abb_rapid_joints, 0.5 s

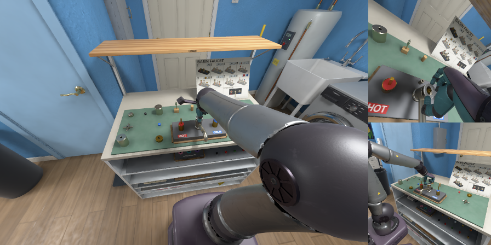R joints 23 -2 25 114 -17 33 28, 489 -1 117, 0 0 -100, 97 -25 0, 20, tips 17 22 107, 17 70 108, 6 44 67, -10 41 60, -21 40 54. Torso joints 553. Base. Head -7 46. Camera 21 143 580, 69 -9 -72, -13 -99 0
MoveAbsJ [23.4,-1.5,25.2,113.8,-17.3,33.0,28.2], vmax, fine, tool0;
g_MoveTo 19.8;
Set_thumb [16.7,22.2,107.0];
Set_index [16.8,70.1,108.0];
Set_middle [6.2,44.0,67.4];
Set_ring [-9.8,41.4,59.9];
Set_little [-21.1,40.5,54.3];
Set_torso [552.6];
Set_base [0.0,0.0,0.0];
Set_head [-7.5,45.8];

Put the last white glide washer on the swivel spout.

MoveAbsJ [23.5,-1.3,25.0,114.2,-17.3,32.4,27.9], vmax, fine, tool0;
g_MoveTo 15.8;
Set_thumb [16.6,24.2,106.0];
Set_index [17.8,65.7,106.0];
Set_middle [6.2,43.9,67.0];
Set_ring [-9.9,41.3,59.3];
Set_little [-20.7,40.6,54.5];
Set_base [0.1,-0.1,0.0];
